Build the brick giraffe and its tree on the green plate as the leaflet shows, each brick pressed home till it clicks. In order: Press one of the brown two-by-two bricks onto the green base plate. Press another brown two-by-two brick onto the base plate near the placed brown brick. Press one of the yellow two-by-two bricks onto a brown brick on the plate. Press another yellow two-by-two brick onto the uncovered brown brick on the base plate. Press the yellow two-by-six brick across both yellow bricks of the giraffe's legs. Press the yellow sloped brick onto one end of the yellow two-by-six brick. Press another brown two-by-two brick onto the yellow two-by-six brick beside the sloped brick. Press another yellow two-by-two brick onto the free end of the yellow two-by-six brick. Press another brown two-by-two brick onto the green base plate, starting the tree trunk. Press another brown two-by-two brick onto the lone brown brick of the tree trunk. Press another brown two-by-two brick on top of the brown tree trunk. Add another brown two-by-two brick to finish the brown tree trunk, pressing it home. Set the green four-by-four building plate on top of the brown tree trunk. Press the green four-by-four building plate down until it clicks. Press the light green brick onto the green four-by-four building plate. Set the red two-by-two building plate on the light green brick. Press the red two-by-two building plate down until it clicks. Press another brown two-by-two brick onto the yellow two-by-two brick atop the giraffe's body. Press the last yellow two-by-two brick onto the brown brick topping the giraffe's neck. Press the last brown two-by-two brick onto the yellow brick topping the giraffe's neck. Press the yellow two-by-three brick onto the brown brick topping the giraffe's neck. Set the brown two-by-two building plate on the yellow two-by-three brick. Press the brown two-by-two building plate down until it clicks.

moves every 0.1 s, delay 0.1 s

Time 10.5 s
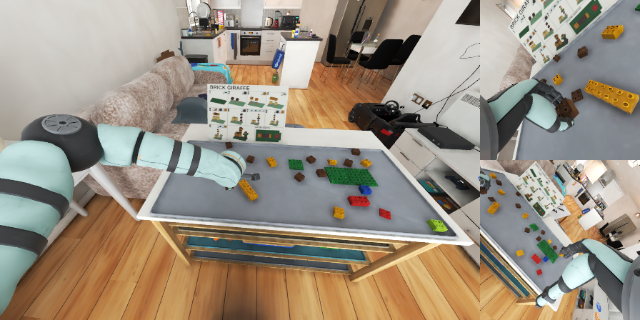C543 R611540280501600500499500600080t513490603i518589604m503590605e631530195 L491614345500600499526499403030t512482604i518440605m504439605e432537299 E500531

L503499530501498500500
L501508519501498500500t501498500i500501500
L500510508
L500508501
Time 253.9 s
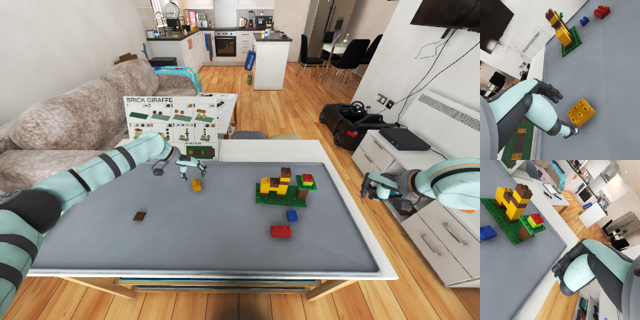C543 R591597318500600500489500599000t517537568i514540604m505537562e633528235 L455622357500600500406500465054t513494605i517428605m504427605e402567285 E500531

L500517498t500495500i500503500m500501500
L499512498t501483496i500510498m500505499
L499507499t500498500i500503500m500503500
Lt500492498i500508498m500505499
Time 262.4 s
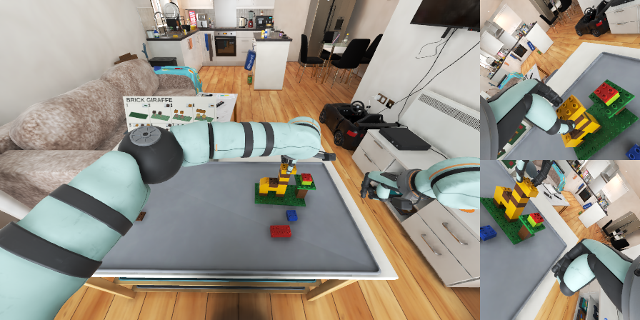C543 R591597318500600500489500599000t517537568i514540604m505537562e632528235 L540592345504600499493499400045t512489604i513432605m502432605e466539296 E500531

L499480498501500502500i504499500
L499486499501500502500
L499492499
hold
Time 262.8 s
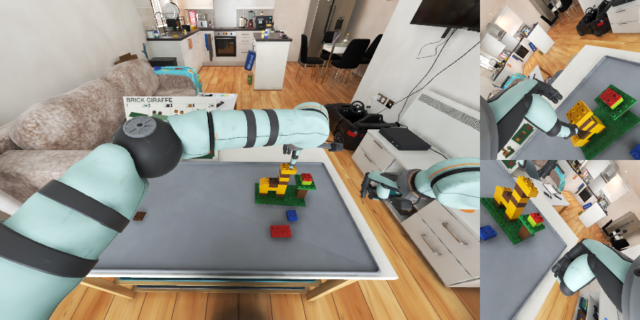C543 R591597318500600500489500599000t517537568i514540604m505537562e632528235 L540585345501600500493500400055t513495604i516427605m503427605e467535296 E500531

hold
Li500499500m500500501
Lt500501501i500497501m500504500
Lt500506501i498492501m501518492
Lt500511500i497488499m501534474
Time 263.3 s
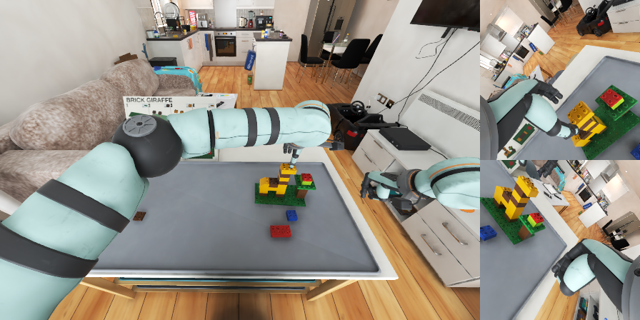C543 R591597318500600500489500599000t517537568i514540604m505537562e632528235 L540584345500600500493500400056t513496604i517425606m503429605e467535296 E500531

Lt500513499i496488498m502531466
Lt500510498m501518467
hold
hold
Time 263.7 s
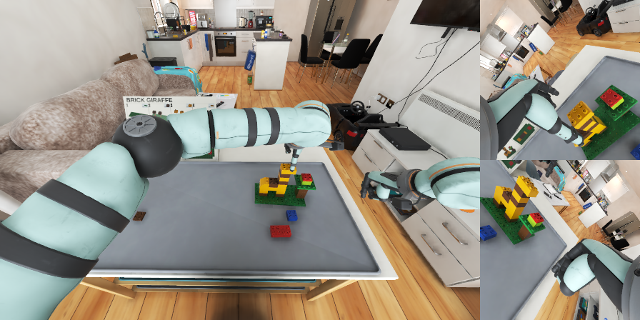C543 R591597318500600500489500599000t517537568i514540604m505537562e632528235 L540584345500600500493500400059t513509604i513412604m505463568e467535296 E500531

Lt500501500m500500497
hold
hold
hold
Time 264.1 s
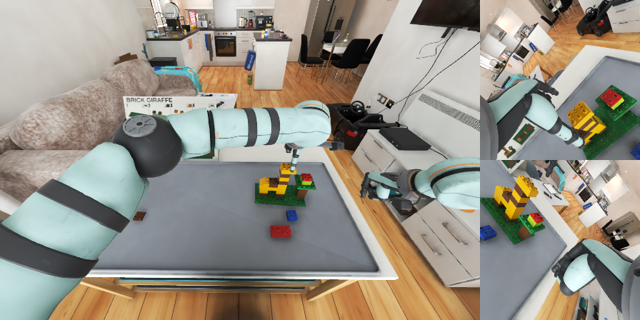C543 R591597318500600500489500599000t517537568i514540604m505537562e632528235 L540584345500600500493500400061t513511603i513411604m505463563e467535296 E500531

L490500497t500492501i499509500
L480502496t500489497i500515492
L469505494t500489495i500516488
L461507492t500489489i500511488
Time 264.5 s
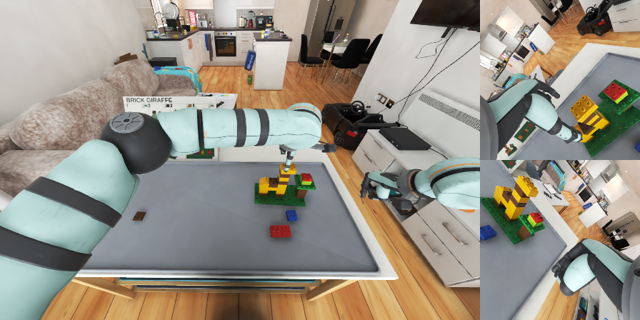C543 R591597318500600500489500599000t517537568i514540604m505537562e632528235 L534585344500600500493500400045t513502603i513425601m505463563e462534297 E500531

L454509491t500489489i500503494
L450510490499499501500t500495493i500503498e455498503
L448510490t500496495e453497499
L448510490t500497498
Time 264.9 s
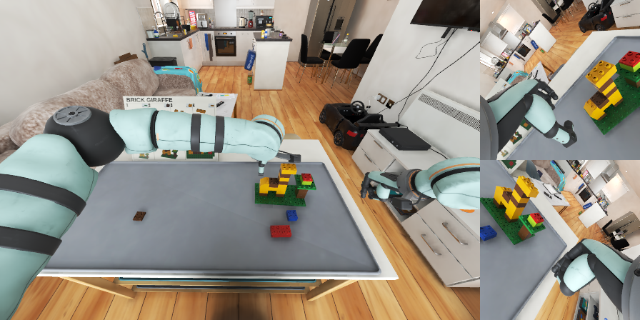C543 R591597317500600500489500599000t517537568i514540604m505537562e632528235 L515590340500600500493500400031t513491592i513432592m505463563e443533299 E500531

L449510490t500495499i501505499m500500499
L448511490t500499500i500501500m501500500
L448511490m501500500
L448511490t500501500m500500501
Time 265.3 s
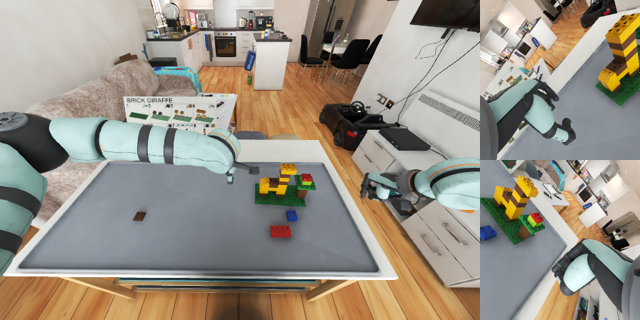C543 R591597318500600500489500599000t517537568i514540604m505537562e632528235 L492595336500600500494500400026t513488591i513435591m505463562e421534296 E500531

L448510490i500499500m499500500
L449510490
L449510490
L449510491
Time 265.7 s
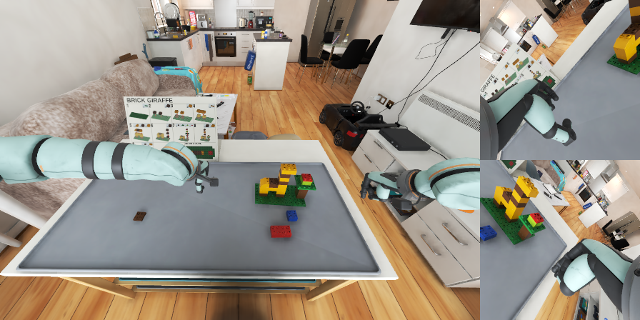C543 R591597318500600500489500599000t517537568i514540604m505537562e633528235 L470600332500600500494500400027t513488591i513434592m505463562e401537287 E500531

L449511491
L449511490
L449510490e471497464
L450510490e475495464
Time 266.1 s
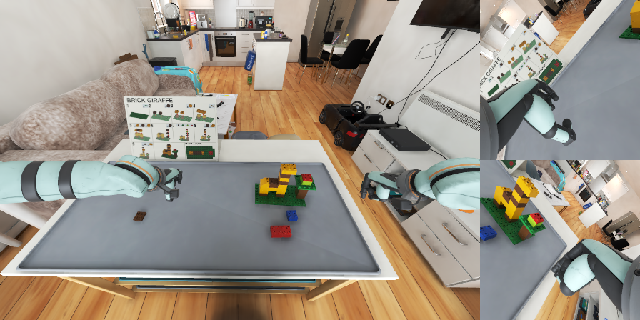C543 R591597318500600500489500599000t517537568i514540604m505537562e633528235 L447606328500600500494500400027t513488591i513434592m505463562e385539272 E500531

L450511490e479495465
L450512491
L451513491
L454513491
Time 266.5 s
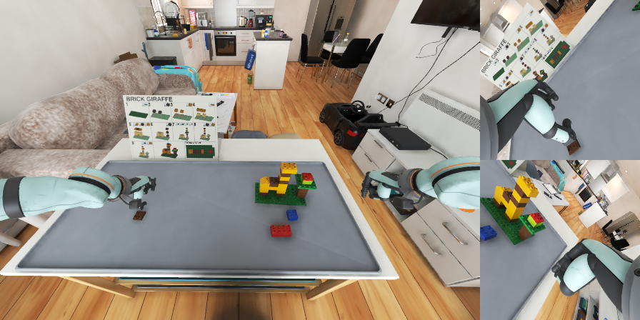C543 R591596317500600500489500599000t517537568i514540604m505537562e633528235 L425611323500600500494500400027t513488591i513434592m505463562e375535255 E500531

L463516493
L474518495
L487516497
L497511499
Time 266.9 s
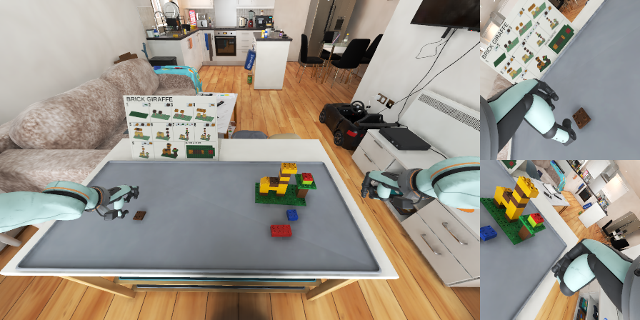C543 R591596318500600500489500599000t517537568i514540604m505537562e633528235 L411618321500600500494500400027t513488591i513434592m505463562e372535246 E500531

L501505499
hold
L500499499
hold
hold
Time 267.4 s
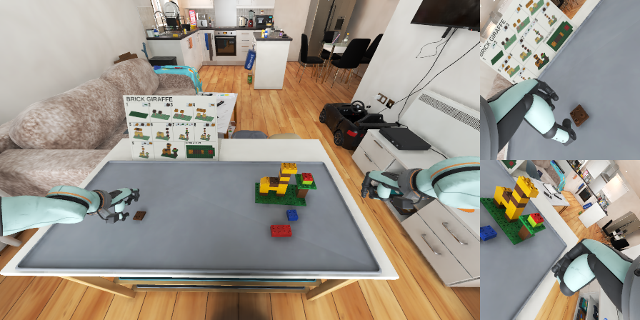C543 R591596317500600500489500599000t517537568i514540604m505537562e633528235 L410621321500600500494500400027t513488591i513434592m505463562e372537247 E500531

hold
hold
hold
hold
hold
L501499499
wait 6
L500505499
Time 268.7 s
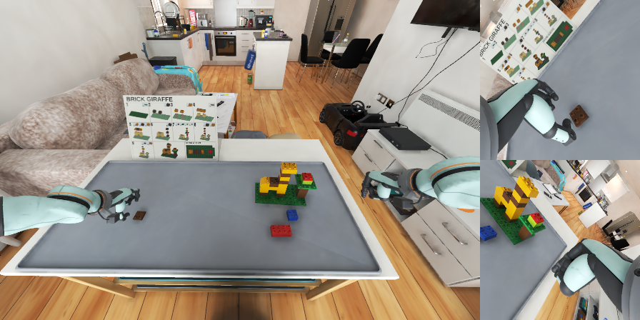C543 R591596317500600500489500599000t517537568i514540604m505537562e633528235 L411621321500600500494499400027t513488591i513434592m505463562e372537247 E500531

L500512498501500500500
L500516498
L500518498
L500518498
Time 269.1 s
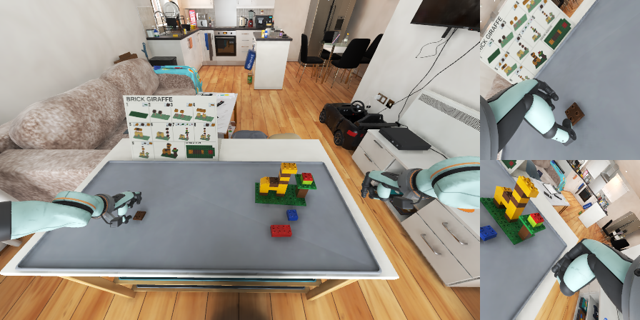C543 R591596318500600500489500599000t517537568i514540604m505537562e633528235 L411626320500600500494500400027t513488591i513434592m505463562e372540249 E500531

L501516499
L500510499
L500505499
L500502499
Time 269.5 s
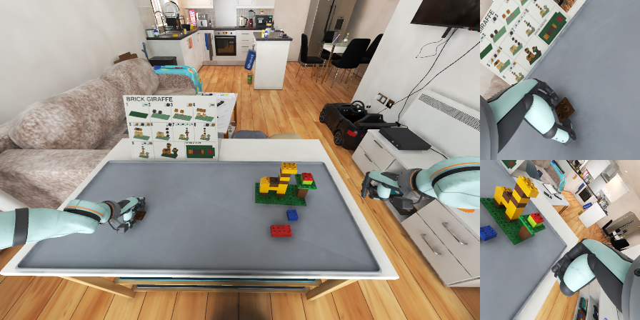C543 R591596317500600500489500599000t517537568i514540604m505537562e633528235 L411633320500600500494500400027t513488591i513434592m505463562e372544251 E500531

hold
hold
Lt500497500i500503500
Lt501494500i501505500
hold
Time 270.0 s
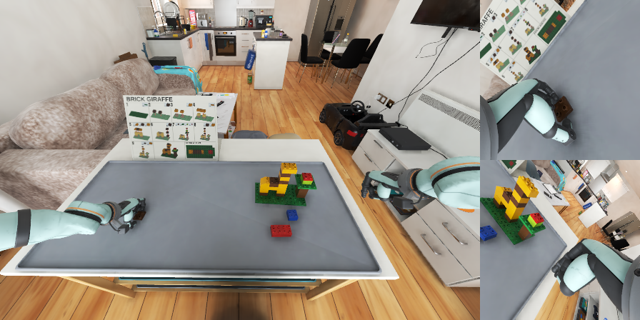C543 R591596317500600500489500599000t517537568i514540604m505537562e633528235 L411634320500600500494500400026t513487591i513435592m505463562e372545251 E500531

Li501505500
Li500505500
Li500505500
Lt500503500i500501500
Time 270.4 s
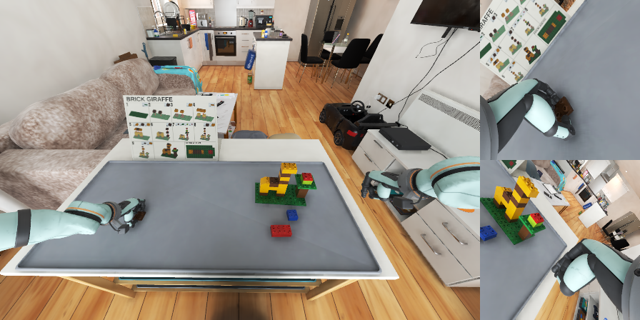C543 R591596317500600500489500599000t517537568i514540604m505537562e633528235 L411634320500600500494500400018t514483591i514441592m505463562e372545251 E500531

Lt499500499i500502499m500500499
Lt500498499i501502499m501500497
Li501503499
Lt500496499i500504499m500500497
Li500505499m500500497
